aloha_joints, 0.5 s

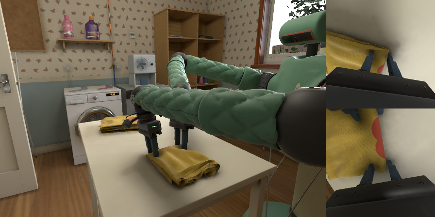R joints 108 23 -107 113 -81 63 64, 650 105 18, 4 20 -98, 40 -90 -17, 38. L joints 96 38 -96 101 98 -97 -94, 762 153 19, -15 13 -98, 40 -90 -18, 38. Torso joints 460. Camera 767 789 343, -7 -97 -24, -100 7 -2
[1.684, 0.666, -1.682, 1.755, 1.712, -1.693, -1.634, 0.35, 1.877, 0.394, -1.872, 1.969, -1.417, 1.092, 1.115, 0.35, 0.460]

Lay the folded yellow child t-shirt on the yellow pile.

[1.681, 0.677, -1.683, 1.763, 1.709, -1.692, -1.637, 0.27, 1.874, 0.387, -1.870, 1.968, -1.418, 1.090, 1.122, 0.28, 0.460]
